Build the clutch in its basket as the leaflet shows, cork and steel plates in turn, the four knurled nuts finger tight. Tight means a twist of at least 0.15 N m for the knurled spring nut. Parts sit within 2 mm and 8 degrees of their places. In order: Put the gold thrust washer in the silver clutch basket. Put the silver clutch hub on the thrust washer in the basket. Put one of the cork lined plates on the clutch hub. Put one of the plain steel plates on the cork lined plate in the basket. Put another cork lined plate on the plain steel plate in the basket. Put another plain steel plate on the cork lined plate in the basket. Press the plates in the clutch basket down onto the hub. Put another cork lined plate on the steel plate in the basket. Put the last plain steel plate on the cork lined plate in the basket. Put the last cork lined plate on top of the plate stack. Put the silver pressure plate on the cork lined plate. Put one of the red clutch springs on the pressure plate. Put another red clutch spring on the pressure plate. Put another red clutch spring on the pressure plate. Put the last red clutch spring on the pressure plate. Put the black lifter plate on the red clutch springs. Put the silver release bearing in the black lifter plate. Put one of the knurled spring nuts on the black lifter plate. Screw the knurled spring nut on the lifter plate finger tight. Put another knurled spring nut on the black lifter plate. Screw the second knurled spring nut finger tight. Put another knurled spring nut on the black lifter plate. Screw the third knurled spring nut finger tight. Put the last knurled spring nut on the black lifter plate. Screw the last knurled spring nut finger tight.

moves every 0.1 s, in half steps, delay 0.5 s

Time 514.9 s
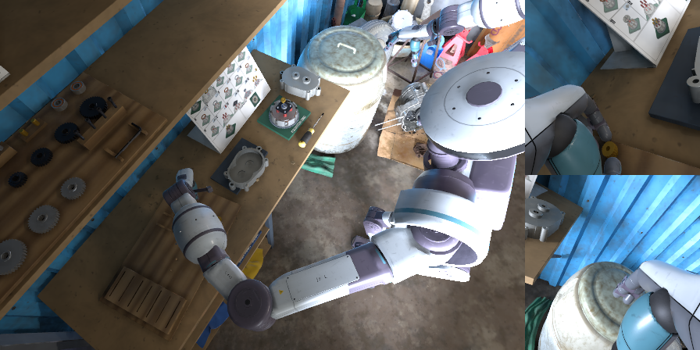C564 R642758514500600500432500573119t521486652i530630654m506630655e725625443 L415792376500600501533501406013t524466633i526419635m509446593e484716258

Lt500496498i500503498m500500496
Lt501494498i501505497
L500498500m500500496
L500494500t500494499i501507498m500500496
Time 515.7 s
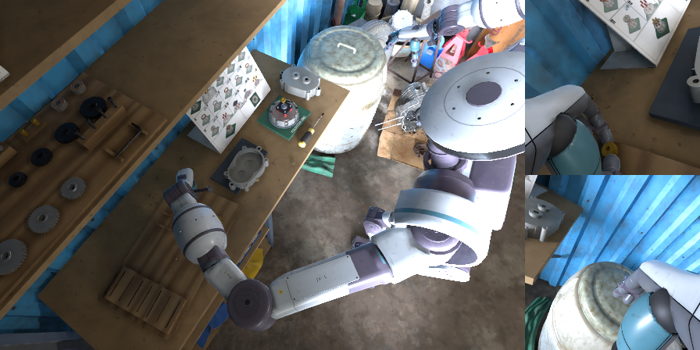C564 R642758514500600500432500573119t521486652i530630654m506630655e725626443 L415792376500600501533501406006t524462632i527426635m509446590e484716258

L500472498
L498480498m500499497
hold
hold
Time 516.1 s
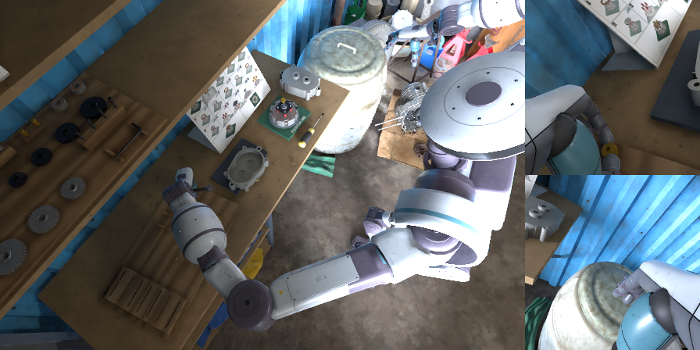C564 R642758514500600500432500573119t521486652i530630654m506630655e725626443 L415791376500600501533501406005t524462633i527427635m509446586e484714258

L500500500
L500496500
L505478503500494500500
L512456508500486500500
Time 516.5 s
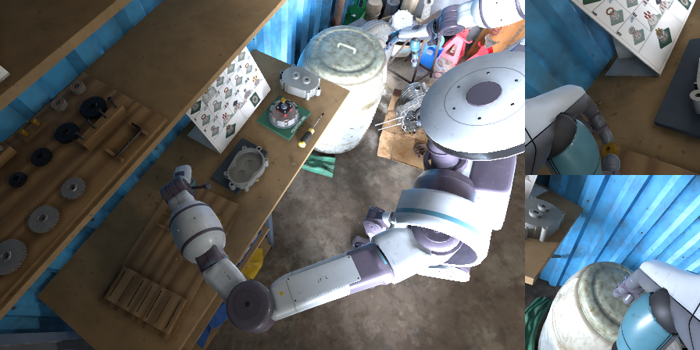C564 R642758514500600500432500573119t521486652i530630654m506630655e725625443 L415785375500600501533501406005t524461633i527427635m509445581e483712257

L531436525500478500500
L550432540500472500500e497454496
L565440553498470500500e495456505
L569456556498468500500e493468516
L567472555500466500500e490482524
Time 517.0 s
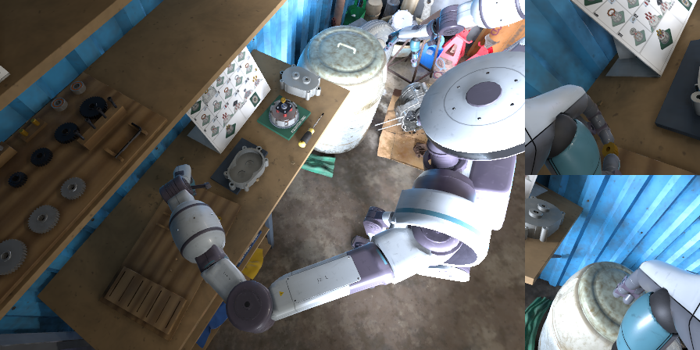C564 R642758514500600500432500573119t521486652i530630654m506630655e725625443 L415783376500600501534500406005t524461633i527427635m509445579e483711257

L561476554500462500500e489486530
L565484553500460500500e487492541
L570486558500460500500e484496558
L577490563498460500500e482498570
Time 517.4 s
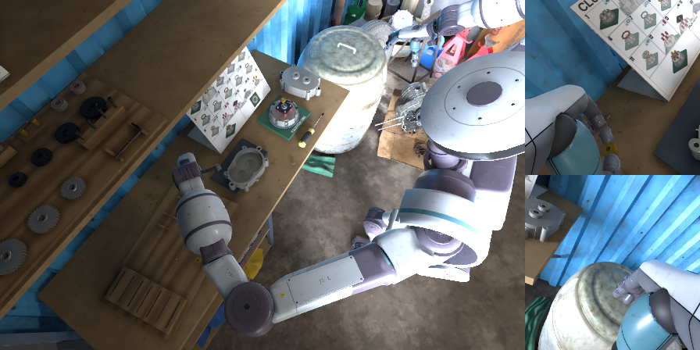C564 R642758514500600500432500573119t521486652i530630654m506630655e725626443 L422772381500600501549501413005t524461633i527427635m509445579e483703256

L582492568498460500500e481498585
L586494572498462500500e483498595
L589496573498462500500e485500608
L591498575498462500500e489502620
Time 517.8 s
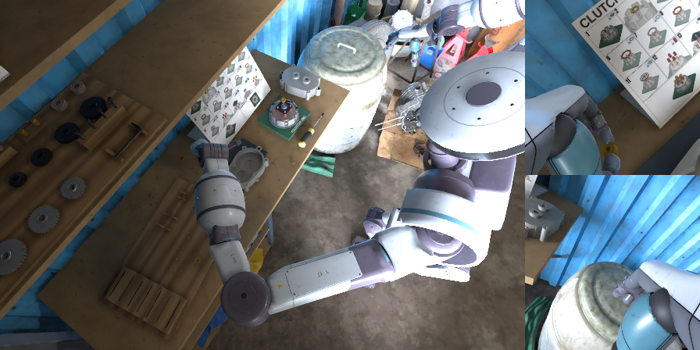C564 R642758514500600500432500573119t521486652i530630654m506630655e725625443 L436766392500600500569500428005t524461633i527427635m509445579e481700262

L593500576498462500500e494504625
L593500576498464500500e502506632
L591502575498462500500e510510634
L586504570498460498500e518512633
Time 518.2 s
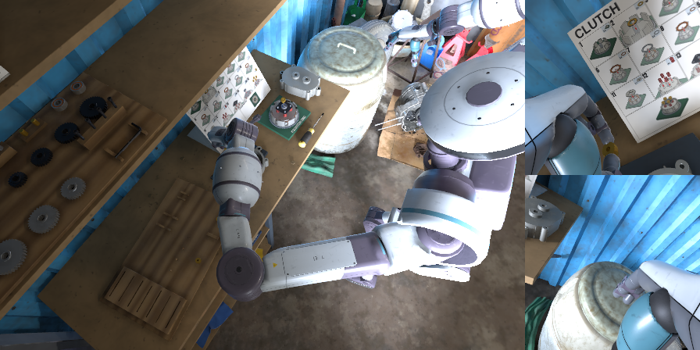C564 R642758514500600500432500573119t521486652i530630654m506630655e725625443 L452763405500600501587501450005t524461633i527427635m509445579e477700278

L581504566498460498500e526512631
L577506563498462498500e529488627
L572506558498462498500e534460622
L565504553498460500500e539448615
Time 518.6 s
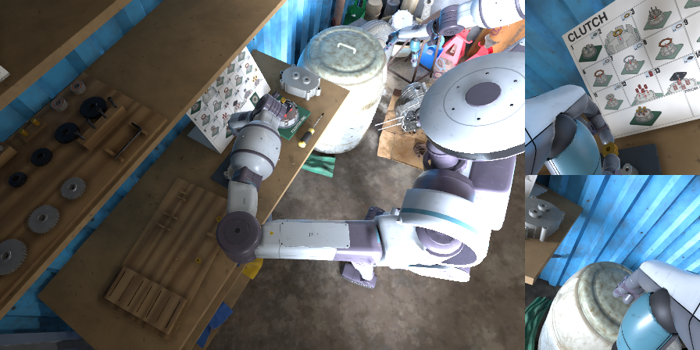C564 R642758514500600500432500573119t521486652i530630654m506630655e724625443 L473763422499600501598501479005t524461633i527427635m509445579e476701302

L560502550498462500500e541464604
L569510555498472498500e544498598
L574516560498484498500e547518591
L562522552498490500500e542524574
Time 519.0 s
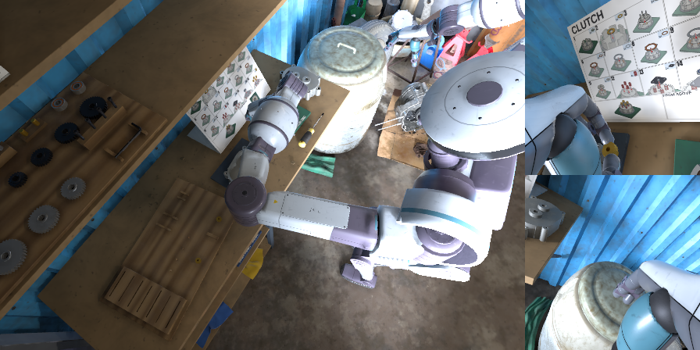C564 R642758514500600500432500573119t521486652i530630654m506630655e725626443 L489764436499600501600500507005t524461633i527427635m509445579e481702328

L543524537500492500500e532522551
L524518518500494500500
hold
hold
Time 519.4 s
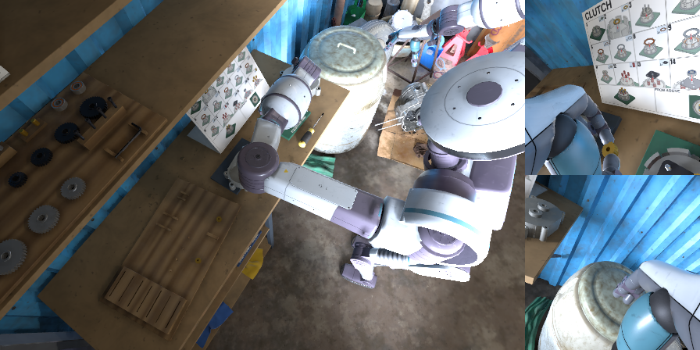C564 R642758514500600500432500573119t521486652i530630654m506630655e725626443 L503765447499600500595501532005t524461633i527427635m509445579e489696350

hold
L498508500
L498516500
L500520500
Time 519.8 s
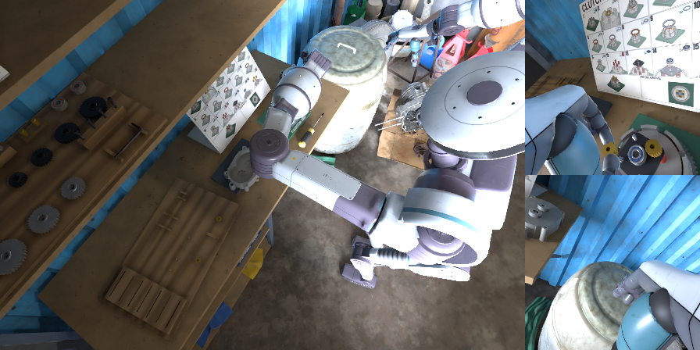C564 R642758514500600500432500573119t521486652i530630654m506630655e725626443 L513769455499600499592501538005t524461633i527427635m509445579e496700361

L500518500
L500512500
hold
hold
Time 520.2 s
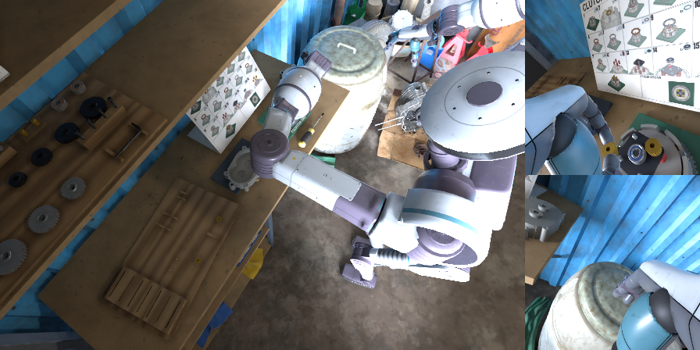C564 R642758514500600500432500573119t521486652i530630654m506630655e725626443 L513769455499600499592501538005t524461633i527427635m509445579e496700361

Lt501495498i501505498m500500499
Lt500498499i500502499m500500499
Lt500501500i500499500m500500501
Lm500500501
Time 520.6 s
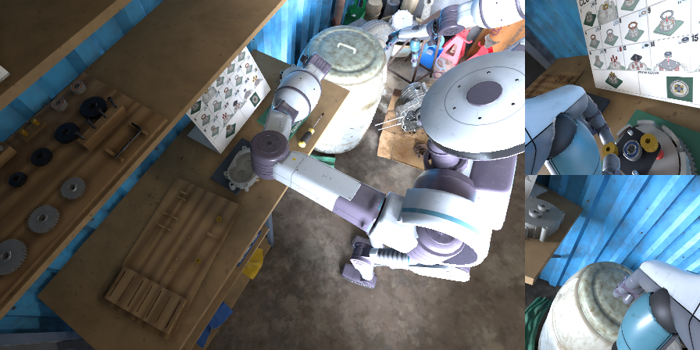C564 R642758514500600500432500573119t521486652i530630654m506630655e725626443 L513773455499600499592501538005t524462633i527427635m509445579e496702362

Lt500501500i500499500
Li500499500
Lt500502500i500498500
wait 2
L500490500t500499500i499498500m500501502
L500482500t500498500m500501507
L502482500500498500500t501497500m500501509
L502492500500496500500m500500509
L502502502500496500500t500498500m500500506
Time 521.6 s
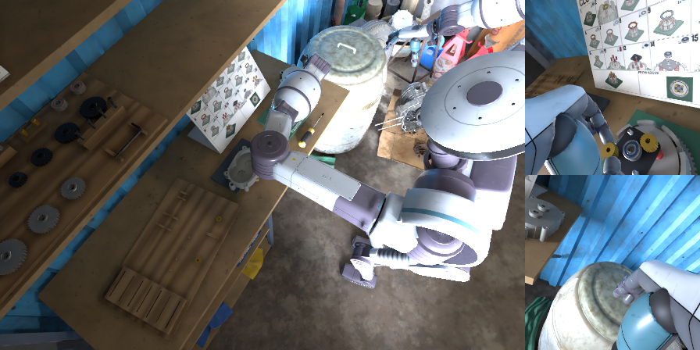C564 R642758514500600500432500573119t521486652i530630654m506630655e725626443 L513773455499600499592501538010t524465634i527424636m509445580e496702361

L500508502500496500500m500500504
hold
hold
hold
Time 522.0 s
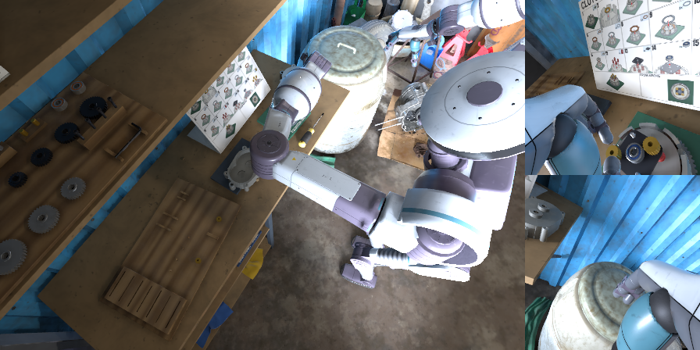C564 R642758514500600500432500573119t521486652i530630654m506630655e725626443 L513770455499600499592501539009t524464634i526422636m509446586e496701361

Lt500499500i500502500
Lt500495500i501506500
hold
Lt500500499i501506499
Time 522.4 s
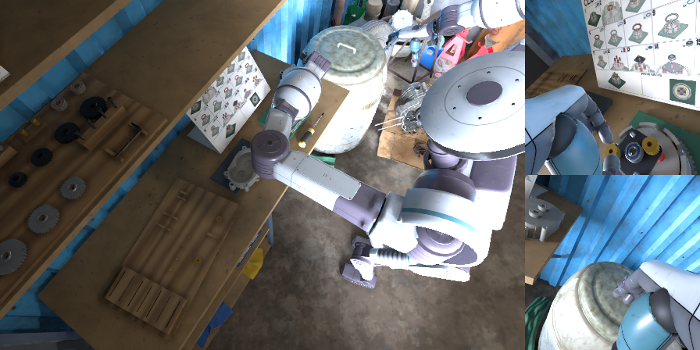C564 R642758514500600500432500573119t521486652i530630654m506630655e725626443 L513771455499600499591501541008t524462634i526422636m509446592e496702362

Lt500499498i500502498
Lt501497497i501504497m500500498
L502500500500504500500t501496498m500500497
L502500500500522500500t501496499m500500496e490472488
L502502500500546500500m500500496e481438473
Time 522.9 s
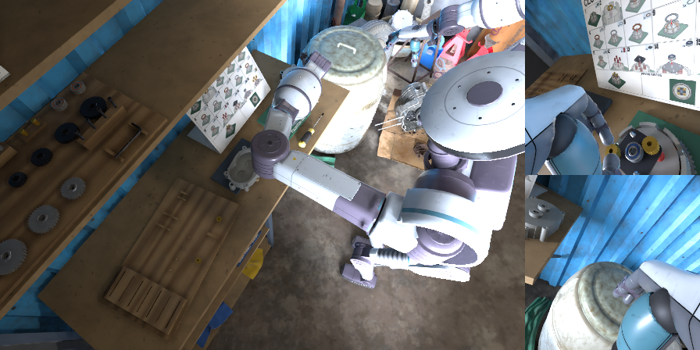C564 R642758514500600500432500573119t521486652i530630654m506630655e725626443 L513771455499600499591501541004t524460634i527425636m509446592e496702362

L500502500500576500500t500496499i500505498m500500497e471430452
L498502500500598498500i501506498m500500497
L496502499500610498500
L496502499502614498500t500495499m500499497
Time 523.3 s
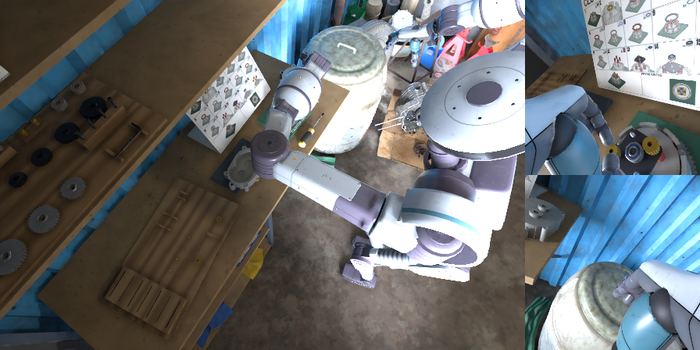C564 R642758514500600500432500573119t521486652i530630654m506630655e725626443 L513771455499600499592501540004t524460633i527426635m509446591e496702362

L498502500502614498500i501507497m500499497e456496392
L498502502502610498500e463496399
L500502502503600495500t500494498i501508496m500500497e472498416
L500504500503588495500
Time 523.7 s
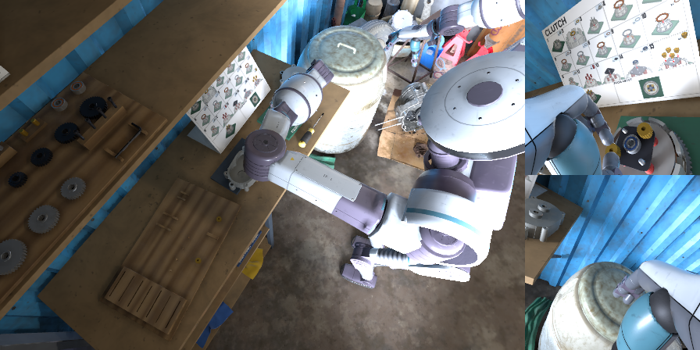C564 R642758514500600500432500573119t521486652i530630654m506630655e725626443 L513771455499600499600501492003t524460633i527425636m509446587e491690353

L498504500501578496500t501493497i502510495m500500497e490488459
L498502502502568498500
L500502502502562498500
L500502502501558496500
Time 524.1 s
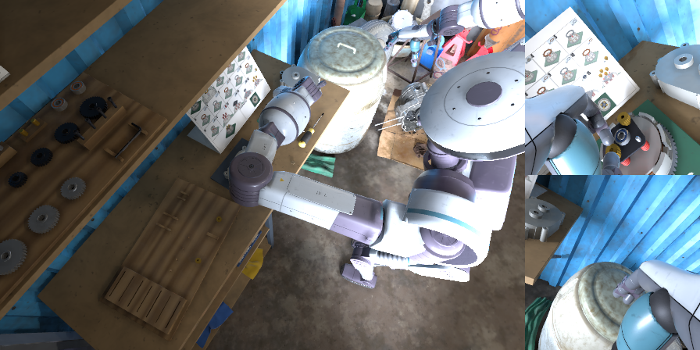C564 R642758514500600500432500573119t521486652i530630654m506630655e725626443 L512771455498600498564500423004t524459633i527426636m509445583e482688333

L498502502501556496500
L500502502502556498500e495562497
L500502502502556498500m500499499e498596498
L500502500500556498500e503616508
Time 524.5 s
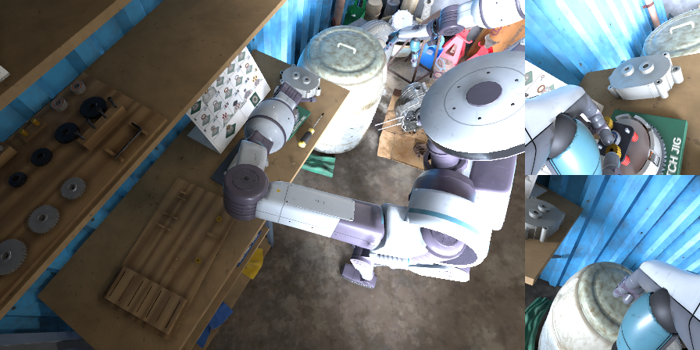C564 R642758514500600500432500573119t521486652i530630654m506630655e726626443 L512771456499600499511500401004t525459633i527426636m509445580e480685325

L500502500500562498500e515622524
L502502502498574498500
L502502502498586500500
L502504502498596500500
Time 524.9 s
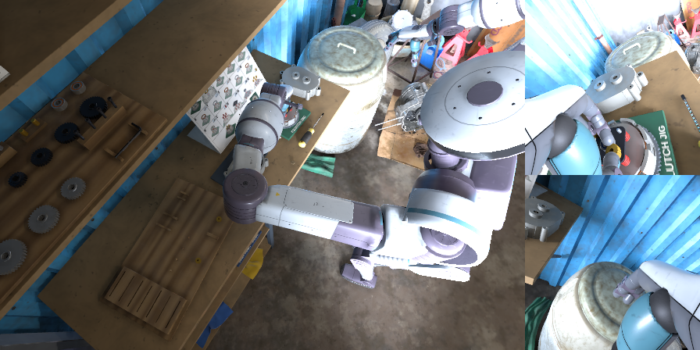C564 R642758514500600500432500573119t521486652i530630654m506630655e725626443 L512771456499600500476500403004t525459633i527426636m509445580e479691323

L502502502498606500500e544510610
L504502501498612500500
L504502501498612500500e557474622
L504502499496612503500e558444617
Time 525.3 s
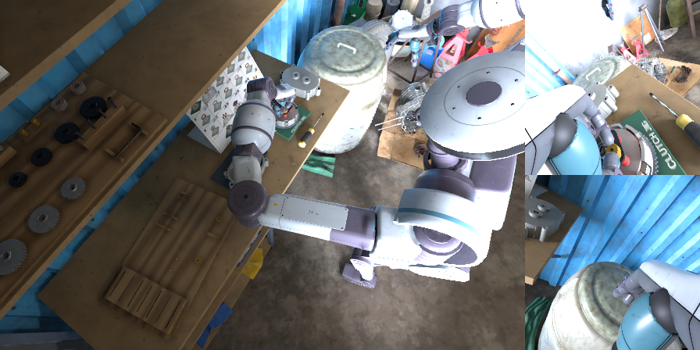C564 R642758514500600500432500573119t521486652i530630654m506630655e725626443 L513771457500600501432501427004t525459633i527426636m509444579e482713328

L504502499497612505500e560444607
L502502500496594503500
L502502498496572503500
L500502498497542505500e524484532
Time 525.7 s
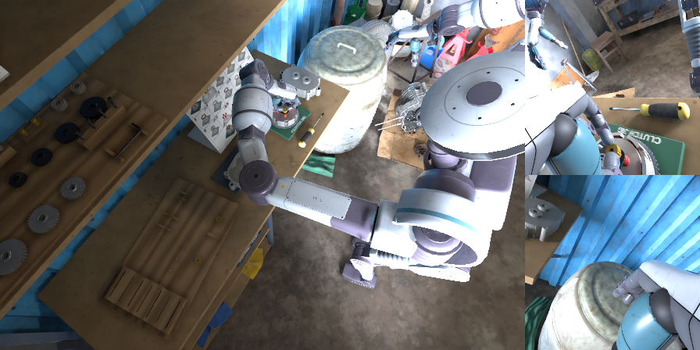C564 R642758514500600500432500573119t521486652i530630654m506630655e725626443 L513771457501600502402501482004t525459633i527426636m509444579e490716348

hold
hold
hold
L498502500498500500500t500494498i502508496
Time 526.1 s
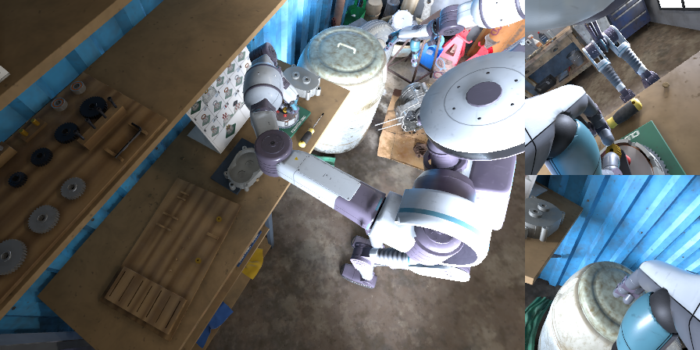C564 R642758514500600500432500573119t521486652i530630654m506630655e725625443 L514771457502600501422501563004t525460633i527426636m509444579e501708368

Lt500497499i501503498
Lt500501500i499500500
Li499499500
Lt500502500
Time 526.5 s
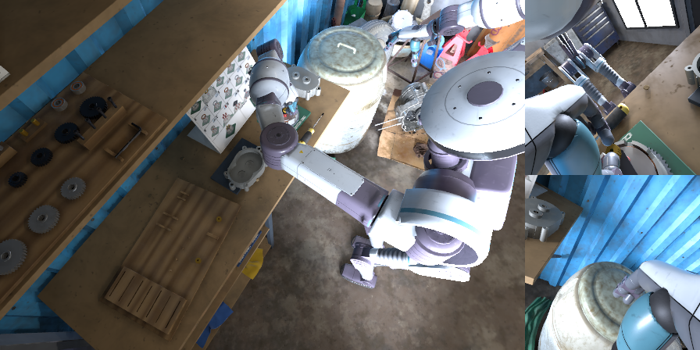C564 R642758514500600500432500573119t521486652i530630654m506630655e726626443 L514771456501600500435500576004t525460633i527426636m509444579e504706371

Li500498500
Lt500503500i500497500
Lt500502500
L500498500500498500500t500501500i500498500m500501502
L500496500500482500500t500499501m500501507
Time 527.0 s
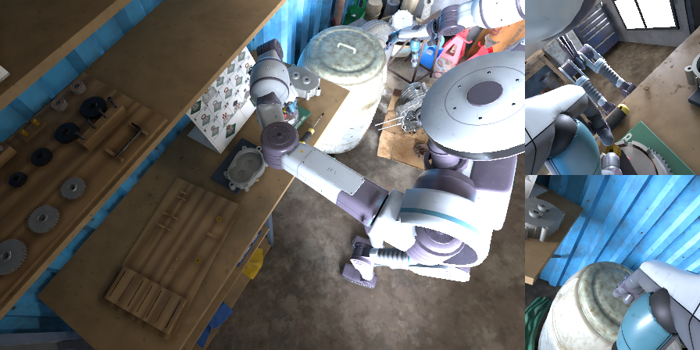C564 R642758514500600500432500573119t521486652i530630654m506630655e726626443 L514771456501600499435501576005t524460632i527426636m509444579e504706372

L498492500500460500500m500502509
L496494501500430502500m500501509e462510450
L496498501500404500500m500500507
L494500499502390500500e437520400
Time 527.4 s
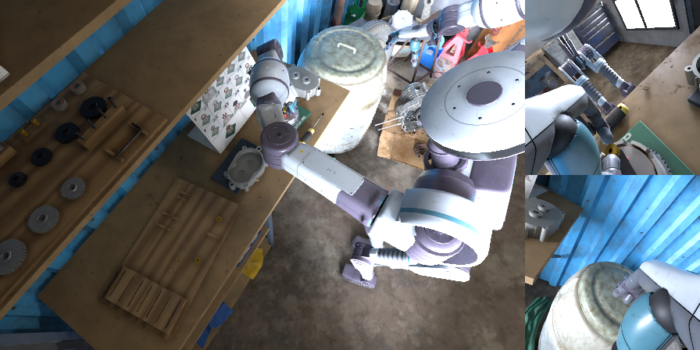C564 R642758514500600500432500573119t521486652i530630654m506630655e726626443 L514772456501600499435501576009t524463632i527423636m509444579e504706372

L494498499504386497500m500500503e434514384
L496498499504386497500
L497500496504388497500e443500376
L497498496504396497500
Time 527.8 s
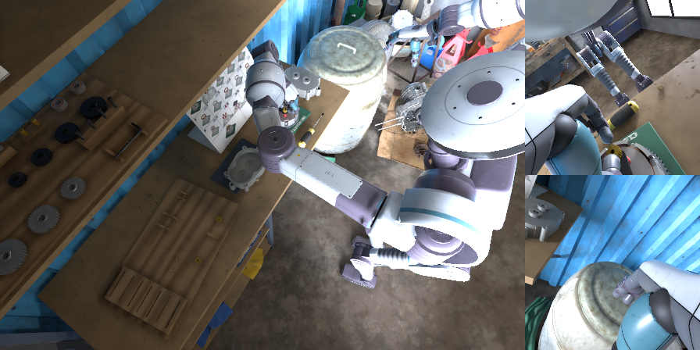C564 R642758514500600500432500573119t521486652i530630654m506630655e725626443 L514770457500600499417500556008t524462633i526422636m509446588e501707367

L497496496506408499500
L500500498506416499500e474462425
L500498498504426499500
L500500498504436499500e489442461
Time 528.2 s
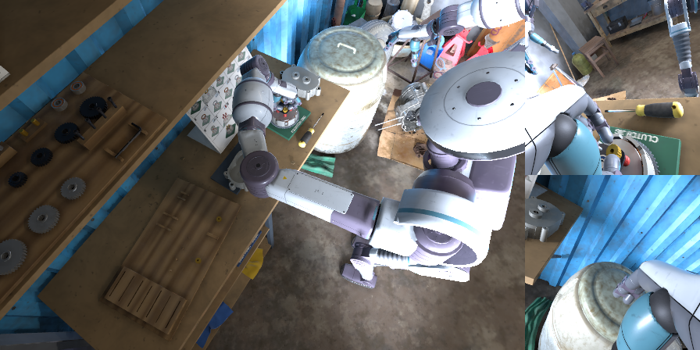C564 R642758514500600500432500573119t521486652i530630654m506630655e725626443 L513770457499600499401499490008t524462633i527422636m509446592e488710346

L500502498504440499500
L500498498504442499500
L501502496502442500500e495492483
L502500498500440502500e496538487
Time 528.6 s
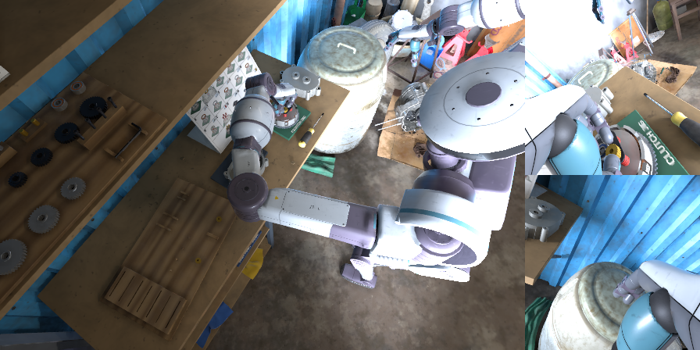C564 R642758514500600500432500573119t521486652i530630654m506630655e725625443 L513770456499600499431499428007t524462633i527422636m509446593e481704328

L499504496500438502500e499562492
L498498498500432502500
L500500498500424502500
L502500500501418504500
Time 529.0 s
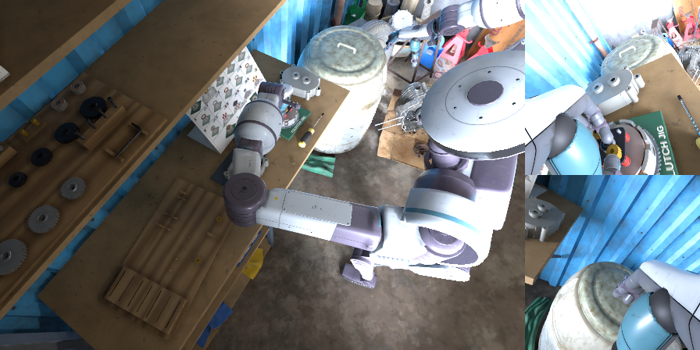C564 R642758514500600500432500573119t521486652i530630654m506630655e726626443 L512771456500600500476500403008t524462633i527422636m509446593e479693322

L504500499501408504500e518514564
L502500500498396502500
L504500499498388502500e537514605
L504500499497386505500
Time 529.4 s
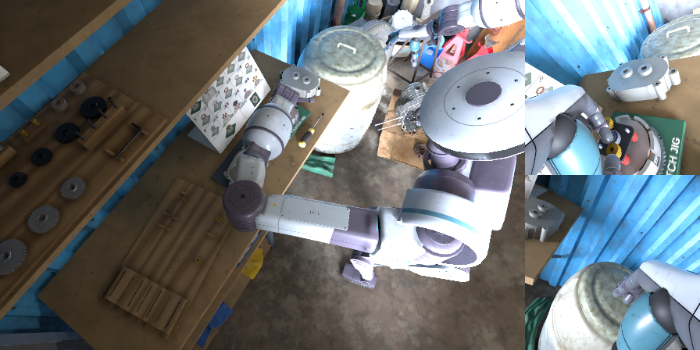C564 R642758514500600500432500573119t521486652i530630654m506630655e725626443 L512771455501600500514500401007t524462633i527422636m509446593e479701321

L506498501497388505500e552492619
L509502502494390503500e554442616
L505500503494408503500e551430599
L502502502494430503500
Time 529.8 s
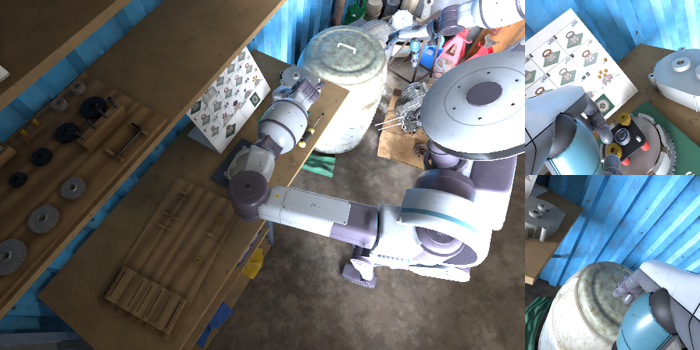C564 R642758514500600500432500573119t521486652i530630654m506630655e725626443 L513770455501600501569500428008t524462633i527422636m509446593e482705332

L502504498496460503500e523500536
hold
hold
hold
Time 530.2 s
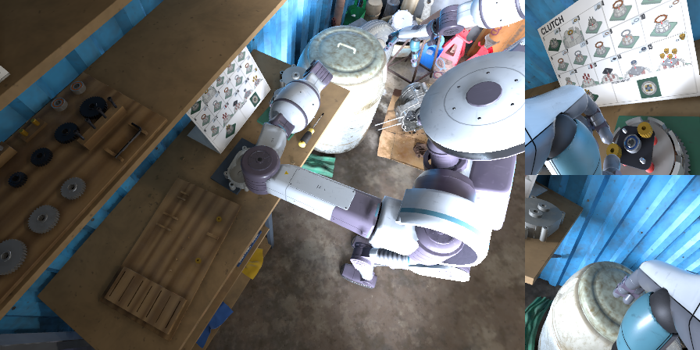C564 R642758514500600500432500573119t521486652i530630654m506630655e725626443 L513771455501600501600499509008t524462633i527422636m509446593e491703353

Lt500499500i500502500
L500500502t500495500i500505500
Li501506500
Lt500496500i500501500
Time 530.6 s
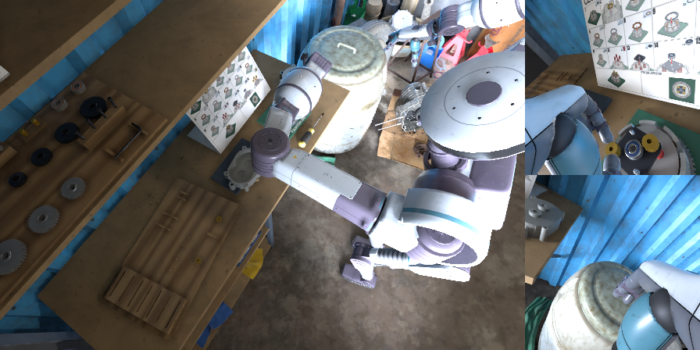C564 R642758514500600500432500573119t521486652i530630654m506630655e725626443 L514772455500600500591500541008t524462633i526422636m509446593e496700362

Lt500499499i500503498
Lt500498498i500504497m500500497
L500502500500502500500t500497498i501505498m500500496
L500502500500520500500e492482487
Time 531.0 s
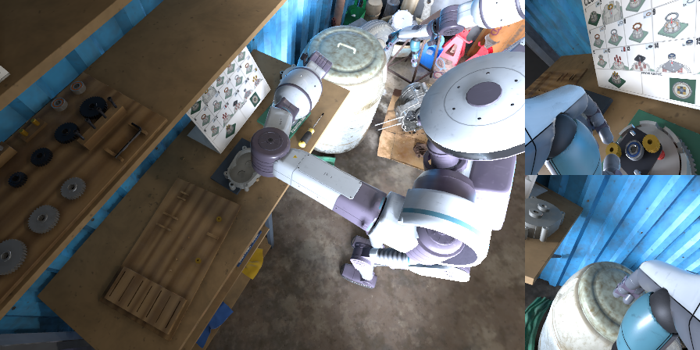C564 R642758514500600500432500573119t521486652i530630654m506630655e725626443 L514771455499600500591501541007t524462633i526423636m509446593e496699362

L498502500500544500500m500500497e486448478
L496502501500574500500m500500497e473432454
L496502501500598498500e458462424
L496502501500610498500
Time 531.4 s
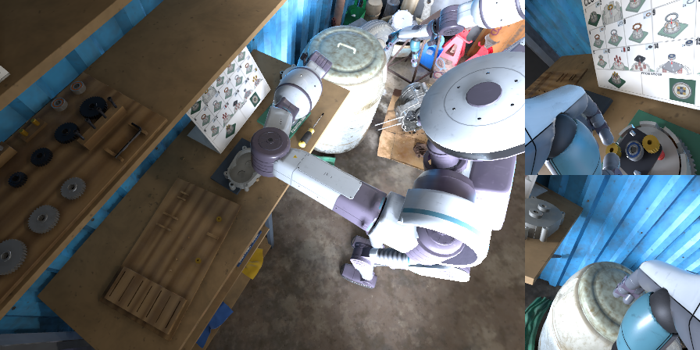C564 R642758514500600500432500573119t521486652i530630654m506630655e725626443 L513771455499600499591501541004t524460634i527425635m509446592e496699362

L496502501502612498500e450486393
L496502501502612498500
L498504502502610498500e464492401
L498502502504602497500
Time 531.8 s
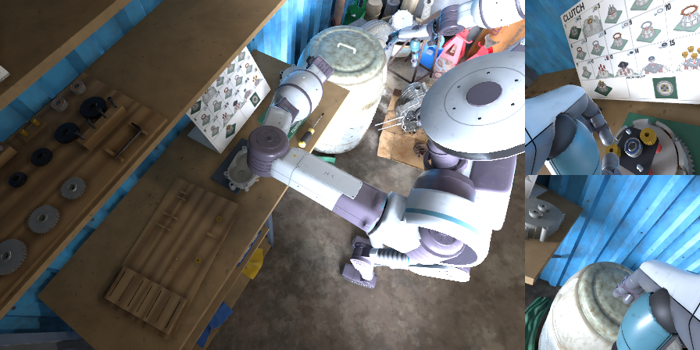C564 R642758514500600500432500573119t521486652i530630654m506630655e725626443 L513771455499600499599501513003t523460633i527426635m509446587e494691358

L500502502503590495500e483490438
L500504500501580496500
L500502502501568496500
L500502502501560496500
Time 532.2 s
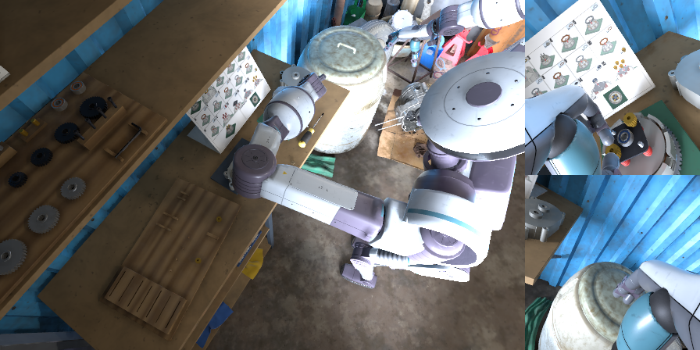C564 R642758514500600500432500573119t521486652i530630654m506630655e725626443 L512771455499600499585500447003t524460633i527426635m509446586e484687338

L500502502502556498500e496508491
L498502502502554498500
L498502502502554498500
L500502502500556498500t502496499e496586499
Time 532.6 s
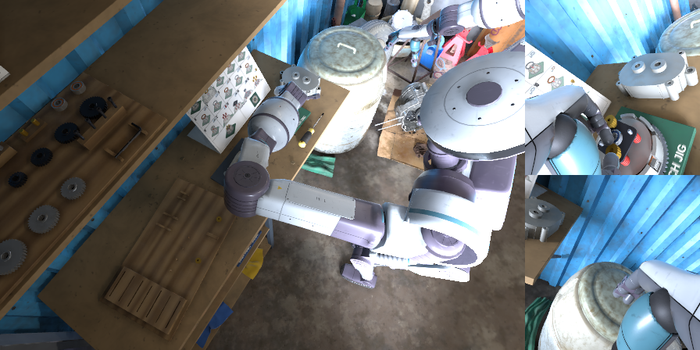C564 R642758514500600500432500573119t521486652i530630654m506630655e725626443 L512771456499600499524500403003t524460633i527426635m509446586e481684326

L500504500500556498500
L500504500500558498500
L502504502498566498500
L502504502498576498500e521552559
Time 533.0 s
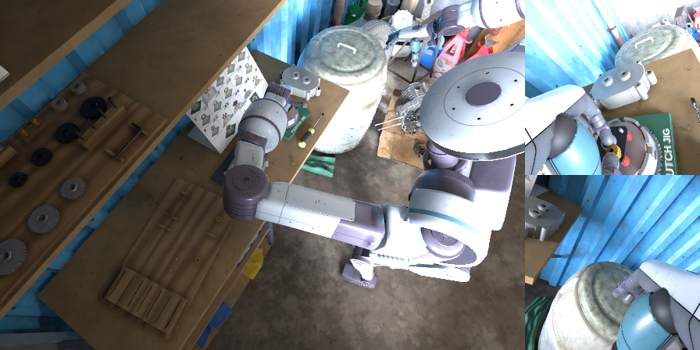C564 R642758514500600500432500573119t521486652i530630654m506630655e725625443 L512771456499600500483500402003t523460633i527426635m509446586e480685324

L502504502498586500500
L504504501498598500500t501496498m500499498e538524599
L504504501496608501500
L504504501496612501500e559498625
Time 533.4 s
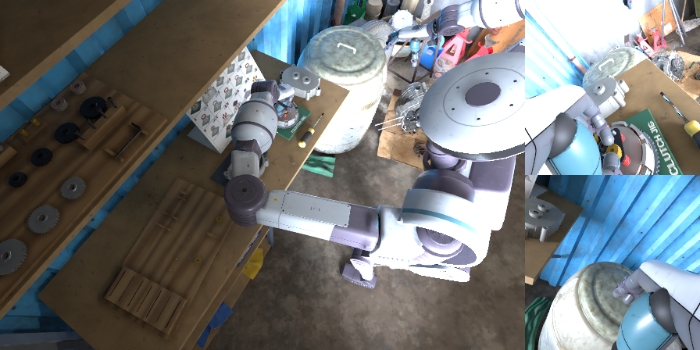C564 R642758514500600500432500573119t521486652i530630654m506630655e725625443 L512771456500600501450501413003t524460633i527426635m509446586e480701325

L504504501496614501500
L504504499496614503500e568478614
L504502499496604503500
L502502498497584505500
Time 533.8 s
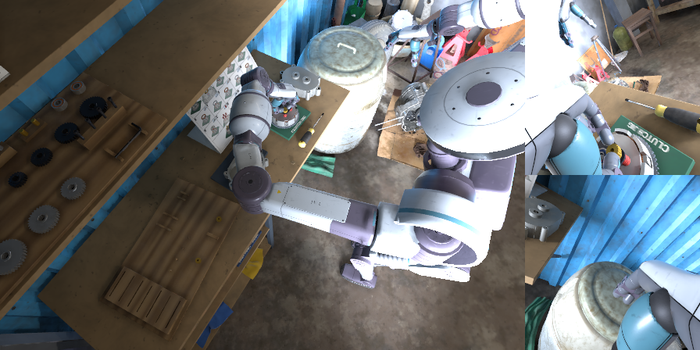C564 R642758514500600500432500573119t521486652i530630654m506630655e725626443 L513771457500600502407501462003t525459634i527426636m509446586e485710339

L500502498497558505500e533482545
L498502498497528505500
L498502500496508503500
Lt500494497i500505498m500500499
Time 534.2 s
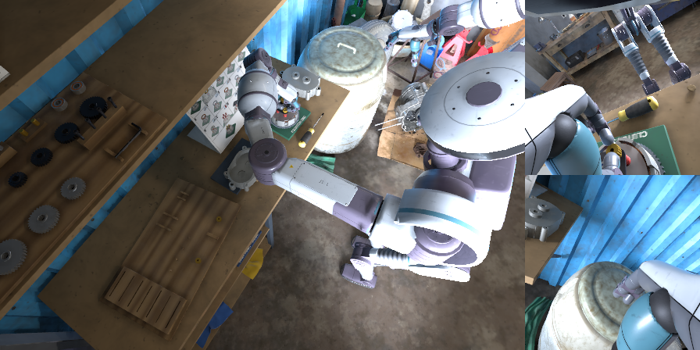C564 R642758514500600500432500573119t521486652i530630654m506630655e725626443 L514771457502600502409501541004t525460633i527426635m509445584e497709362

hold
Lt500496499i500503499
Lt500499500i500501500m500500501
Lt500501500i500499500m500500501
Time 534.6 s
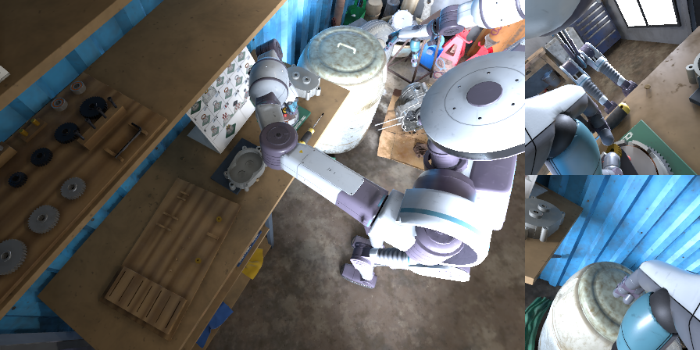C564 R642758514500600500432500573119t521486652i530630654m506630655e725626443 L514771457501600501435500576004t525460633i527426635m509445584e504705371

Lt501501500
Lt501502500i500498500
hold
Lt500502500i500498500
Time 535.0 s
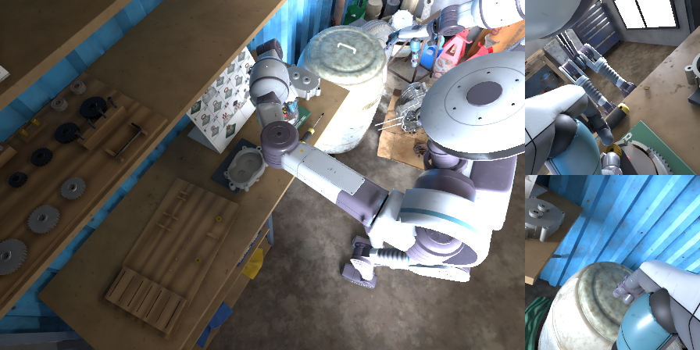C564 R642758514500600500432500573119t521486652i530630654m506630655e725626443 L514771457501600500435501576004t524460633i527426635m509445584e504705372

Li500498500
L500498500500492500500
L500496500500472500500m500500503
L498494500500444500500t499500500m500501506e473508464
L496496499500416500500m500501506
